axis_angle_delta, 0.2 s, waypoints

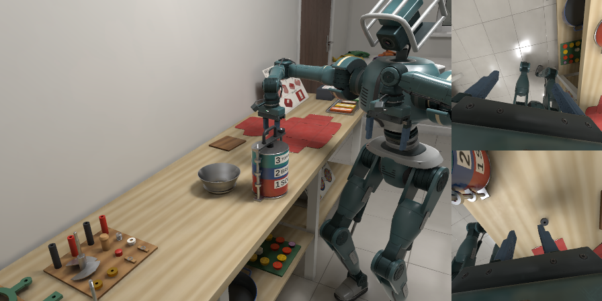R 361 -339 951, 0 0 -100, 19 -98 0, 45. L 314 161 1061, 0 0 -100, 0 -100 0, 110. Base. Camera 1310 793 1526, -49 -77 -40, -83 55 -5

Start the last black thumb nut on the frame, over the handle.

right position: -1.7 -3.5 -4.6; rotation: 0.00 0.00 1.00 7.0
left position: 0.0 0.0 0.0
base: 0.0 0.0 0.0
